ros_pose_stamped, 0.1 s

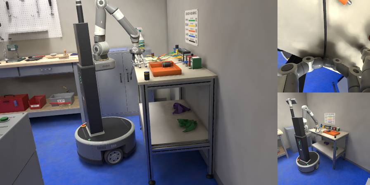R 339 -144 865, -8 -15 -99, 22 -97 13, 0, tips 0 -12 158, 30 104 172, 0 6 160, -30 97 175. Base. Camera -406 -2128 1274, 33 89 -30, 93 -37 -8
pose: {position: {x: 0.3394, y: -0.1440, z: 0.8653}, orientation: {x: 0.991, y: 0.105, z: -0.046, w: 0.071}}
gripper: {position: 0.0000}
thumb: {thumb_x: 0.0000, thumb_y: -0.0123, thumb_z: 0.1579}
index: {index_x: 0.0303, index_y: 0.1041, index_z: 0.1722}
middle: {middle_x: 0.0000, middle_y: 0.0058, middle_z: 0.1596}
ring: {ring_x: -0.0303, ring_y: 0.0967, ring_z: 0.1754}
base: {forward: 0.0000, left: 0.0000, turn_left: 0.000}

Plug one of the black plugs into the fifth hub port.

pose: {position: {x: 0.3394, y: -0.1439, z: 0.8654}, orientation: {x: 0.991, y: 0.105, z: -0.046, w: 0.071}}
thumb: {thumb_x: 0.0000, thumb_y: -0.0033, thumb_z: 0.1519}
index: {index_x: 0.0303, index_y: 0.0999, index_z: 0.1743}
middle: {middle_x: 0.0000, middle_y: -0.0092, middle_z: 0.1506}
ring: {ring_x: -0.0303, ring_y: 0.0942, ring_z: 0.1764}
base: {forward: -0.0001, left: 0.0000, turn_left: 0.000}
